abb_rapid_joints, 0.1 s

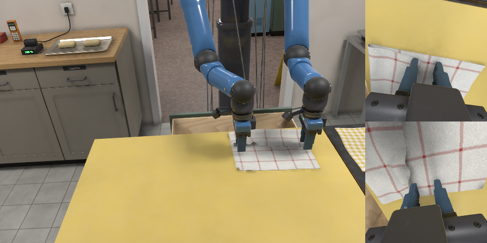R joints -18 26 74 1 -104 -71, 550 -59 829, -7 0 -100, 100 -1 -7, 30. L joints -5 23 78 0 -106 94, 558 170 829, -7 0 -100, 100 -2 -7, 30. Torso joints 681. Base. Camera 1492 -210 1547, -84 -4 -54, -1 100 -7
T_ROB_R: MoveAbsJ [-17.9,25.6,74.4,1.3,-103.6,-71.3], vmax, fine, tool0;
T_ROB_R: g_MoveTo 29.5;
T_ROB_L: MoveAbsJ [-5.3,23.3,78.1,0.5,-105.5,94.3], vmax, fine, tool0;
T_ROB_L: g_MoveTo 29.9;
Set_torso [680.5];
Set_base [0.0,0.0,0.0];

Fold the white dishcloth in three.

T_ROB_R: MoveAbsJ [-17.4,27.7,72.5,1.1,-103.5,-71.9], vmax, fine, tool0;
T_ROB_R: g_MoveTo 33.5;
T_ROB_L: MoveAbsJ [-5.3,25.3,76.5,0.4,-105.4,94.3], vmax, fine, tool0;
T_ROB_L: g_MoveTo 32.9;
